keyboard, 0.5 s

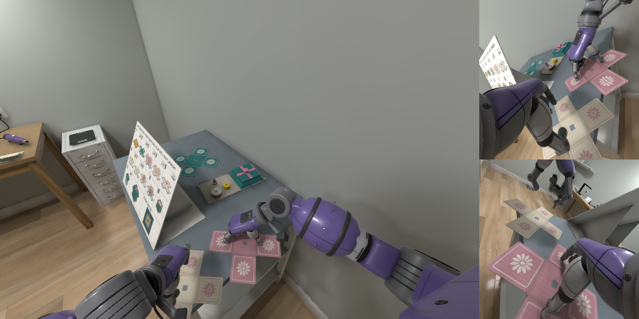R 4 562 299, -2 100 1, -100 -2 6, 71, tips 15 -14 122, 16 100 125, 6 43 75, -10 40 66. L -144 496 171, 0 100 1, -8 1 -100, 33, tips 15 -14 110, 15 -80 110, 6 -44 75, -10 -40 66. Base. Camera 575, 0 60 80, 100 0 0

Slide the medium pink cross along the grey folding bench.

R> x17 thumb 0 2 2
